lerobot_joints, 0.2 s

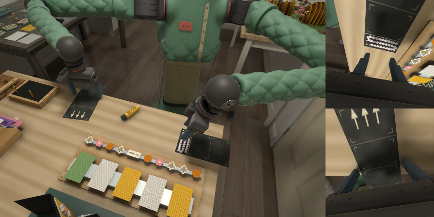R joints 115 93 -115 134 -91 89 48, 494 -481 22, 1 3 -100, -11 -99 -3, 110. L joints 88 29 -85 105 99 -77 -31, 713 -68 67, -9 -33 -94, 96 -27 0, 50. Torso joints 543. Camera 1097 -152 585, -68 0 -73, -2 100 3
{"right_j1.pos": 114.9, "right_j2.pos": 92.7, "right_j3.pos": -115.4, "right_j4.pos": 133.7, "right_j5.pos": -90.8, "right_j6.pos": 88.9, "right_j7.pos": 47.8, "right_grip.pos": 100, "left_j1.pos": 88.0, "left_j2.pos": 29.5, "left_j3.pos": -84.7, "left_j4.pos": 104.6, "left_j5.pos": 99.4, "left_j6.pos": -76.9, "left_j7.pos": -31.4, "left_grip.pos": 45, "t1.pos": 543.4}

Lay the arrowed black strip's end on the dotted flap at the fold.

{"right_j1.pos": 121.2, "right_j2.pos": 98.3, "right_j3.pos": -120.0, "right_j4.pos": 138.1, "right_j5.pos": -90.9, "right_j6.pos": 91.5, "right_j7.pos": 47.5, "right_grip.pos": 100, "left_j1.pos": 87.8, "left_j2.pos": 29.4, "left_j3.pos": -84.8, "left_j4.pos": 104.4, "left_j5.pos": 99.3, "left_j6.pos": -76.9, "left_j7.pos": -31.5, "left_grip.pos": 45, "t1.pos": 544.5}
